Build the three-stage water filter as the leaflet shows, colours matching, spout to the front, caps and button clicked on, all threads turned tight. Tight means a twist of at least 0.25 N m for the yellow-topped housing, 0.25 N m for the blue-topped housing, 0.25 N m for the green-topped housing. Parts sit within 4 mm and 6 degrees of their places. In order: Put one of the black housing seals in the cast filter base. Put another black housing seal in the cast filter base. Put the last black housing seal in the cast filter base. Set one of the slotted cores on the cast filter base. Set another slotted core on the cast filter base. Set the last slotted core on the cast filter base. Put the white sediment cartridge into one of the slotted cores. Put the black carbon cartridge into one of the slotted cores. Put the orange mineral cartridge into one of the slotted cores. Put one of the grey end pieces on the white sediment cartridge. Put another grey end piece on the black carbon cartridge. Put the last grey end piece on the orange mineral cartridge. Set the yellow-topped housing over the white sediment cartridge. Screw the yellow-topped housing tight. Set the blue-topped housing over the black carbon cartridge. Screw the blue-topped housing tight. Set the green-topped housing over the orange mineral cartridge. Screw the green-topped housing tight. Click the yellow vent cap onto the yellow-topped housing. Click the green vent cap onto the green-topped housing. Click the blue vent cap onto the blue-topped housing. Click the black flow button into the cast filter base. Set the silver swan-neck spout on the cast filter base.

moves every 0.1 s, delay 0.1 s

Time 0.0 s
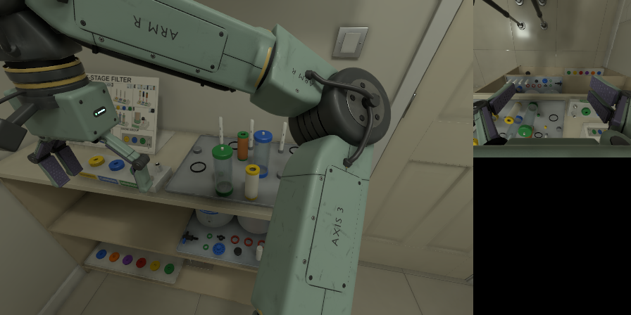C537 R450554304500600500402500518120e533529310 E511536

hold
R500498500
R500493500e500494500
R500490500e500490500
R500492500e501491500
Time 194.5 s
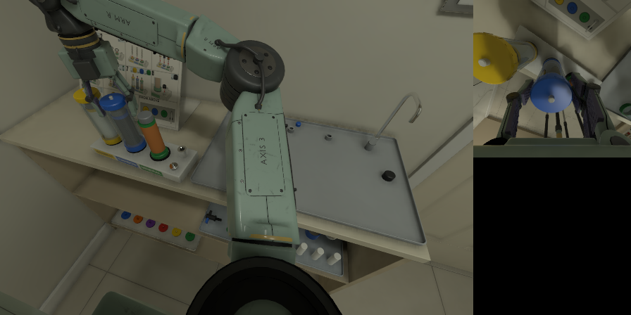C549 R424576355500600500598500519066e505544329 E518549

R500501500500443500500e500499500
R500500500500444500500
R500500500500451500500
R500500500500462500500
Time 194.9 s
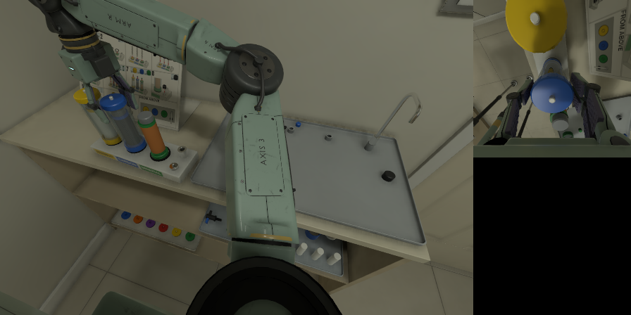C549 R424576355500600500544500590066e505545329 E518549

R500500500500477500500
R500500500
hold
R500500500500501500481
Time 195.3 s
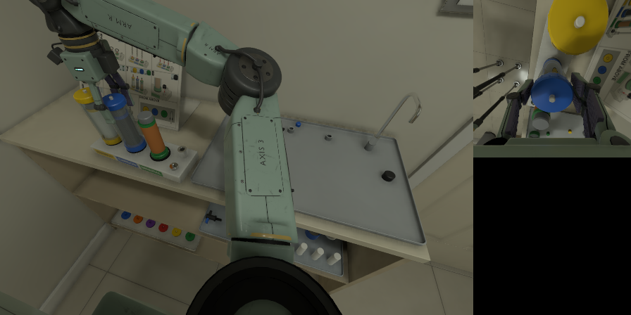C549 R424576355500600500509500600066e505546330 E518549

R500500500
hold
hold
hold
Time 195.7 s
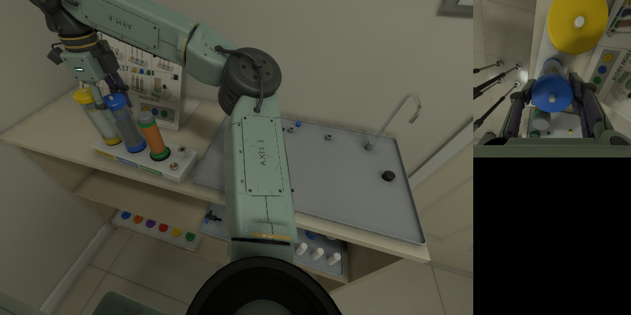C549 R424576355500600500510500600056e505546330 E518549

hold
hold
hold
R500500500500511500500
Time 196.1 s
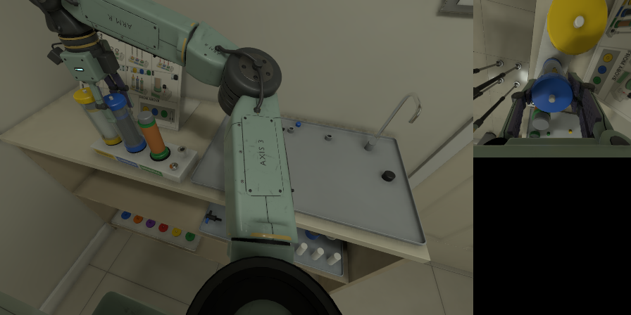C549 R424576355500600500509500600055e505546330 E518549

R500501500500524500500
R500501500500537500500
R500501500500546500500
R500501500500552500500
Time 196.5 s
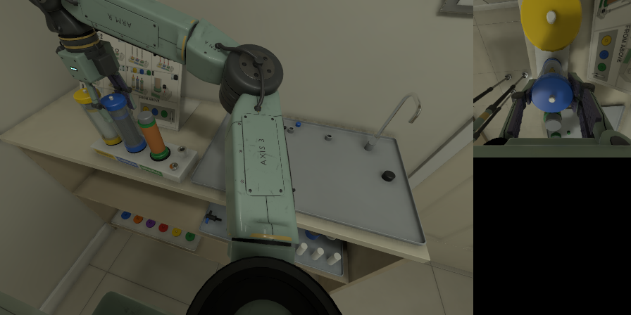C549 R424576355500600500545500589055e505545329 E518549

R500501500500555500500
R500501500500556500500
R500501500500556500500
R500501500500557500500
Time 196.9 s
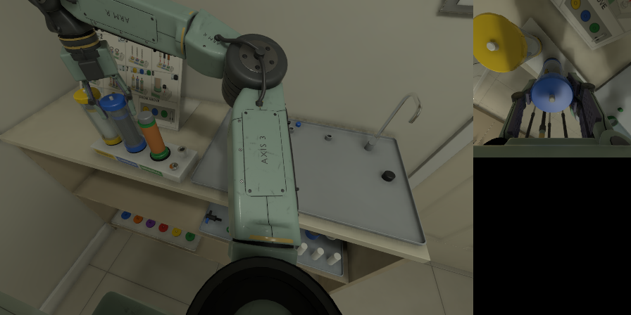C549 R424576355500600500591500542055e506541327 E518549

R500501500500557500500e501492496
R500501500500556500500
R501501500500554500500
R501501500500546500500e500494498
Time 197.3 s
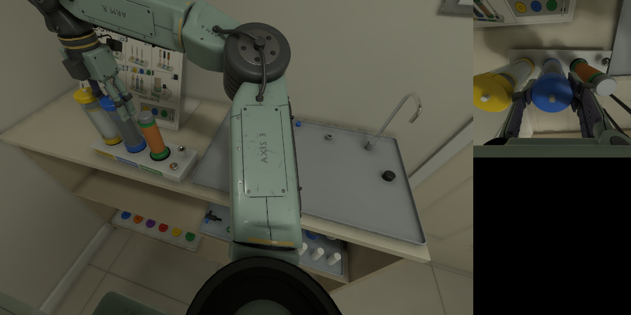C549 R424576355500600500589500455055e507537325 E518549

R501501500500536500500e500503502
R501501500500525500500
R501501500500518500500
R501501500500513500500
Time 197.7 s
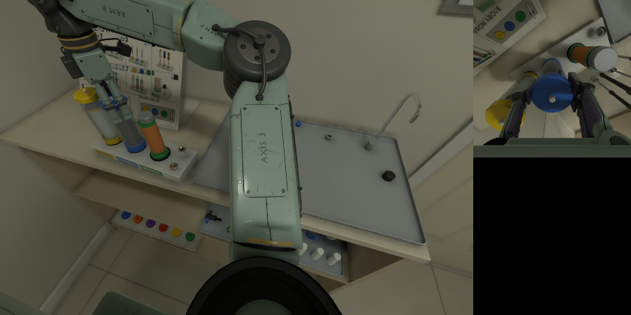C549 R423576355500600500559500420055e507536325 E518549

R501501500500509500500
R501501500500508500500
R501501500500508500500
hold
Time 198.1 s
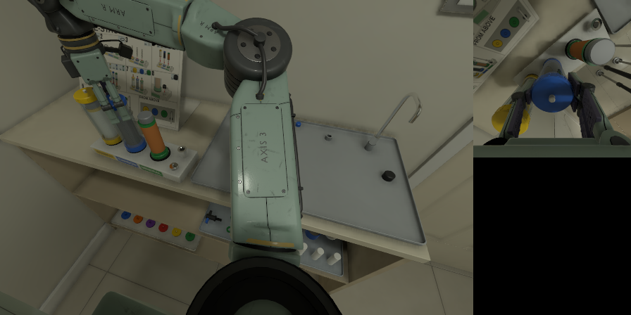C549 R423576355499600501550501414055e507535325 E518549

hold
hold
R501500500499500499500
R501500500499499499500
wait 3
R501500500499499499511
hold
hold
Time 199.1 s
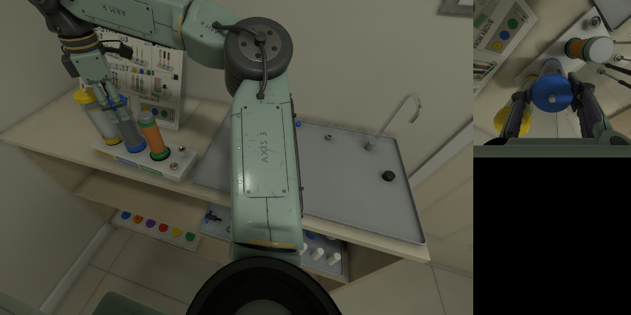C549 R423576355499600501547501412056e507535324 E518549

hold
hold
hold
R500486499
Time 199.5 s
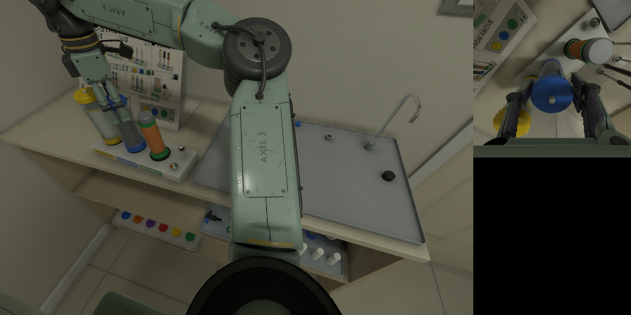C549 R424576355500600500548500412066e507535325 E518549

R500472499
R502459499501498500500
R506458498500495500500
R517468494500486500500e509491495
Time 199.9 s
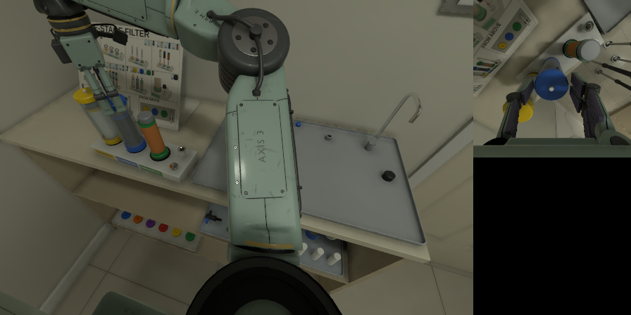C549 R424569355500600500548500412066e505531322 E518549

R531481489500476500508e528498498
R546493485500465500500e547506500
R556501482500457500500
R560505480500453500500
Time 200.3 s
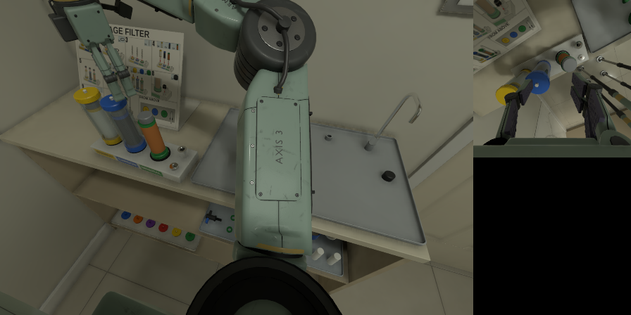C549 R435557350500600500573501432073e515529321 E518549

R562506479499451499500
R561506479499451499500e556518488
R562507479499451499500e558512479
R562507478499451499500e557507471
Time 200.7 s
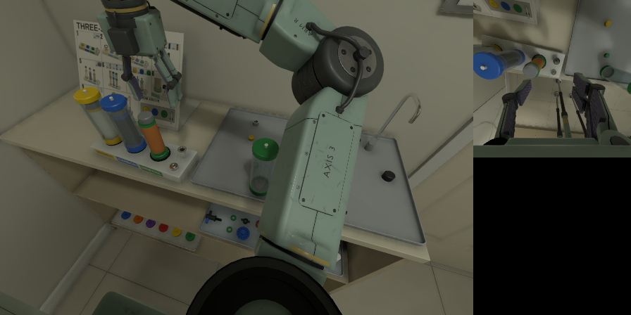C549 R460559342499600501600501492074e539537318 E518549

R562506478499451499500e556503463
R562506478499451499500e554500455
R562506478499451499500e550504453
R561507479499452499500e546507451
